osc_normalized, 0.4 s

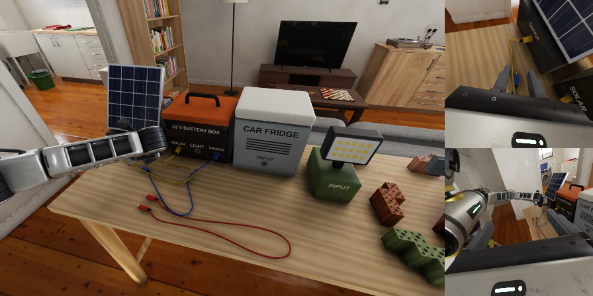R 263 -170 354, 10 99 -7, 99 -10 -5, 110. L 508 413 84, 37 64 -67, 87 -50 0, 36. Base. Camera 123 22 491, 76 20 -62, 25 -97 0

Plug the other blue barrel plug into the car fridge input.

[0.000, 0.000, 0.000, 0.000, 0.000, 0.000, -1.00, 0.001, 0.001, -0.028, 0.000, 0.000, 0.000, 0.35, 0.000, 0.000, 0.000]
